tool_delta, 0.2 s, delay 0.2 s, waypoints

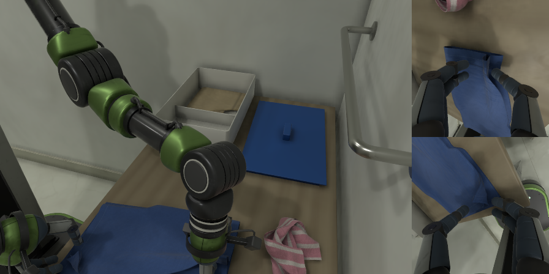R -282 532 354, 30 88 36, -69 46 -55, 40, tips 0 -29 145, 12 28 147, -12 28 147. L 16 534 356, 12 92 37, -28 39 -88, 40, tips 0 29 145, 12 -28 146, -12 -28 146. Base. Camera 574, 0 58 81, 100 1 0

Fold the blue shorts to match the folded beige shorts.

R502521488498501500501t500500500i500500501m500501500 L500519490497500500501t500500500i500500500m500500500 B500500500
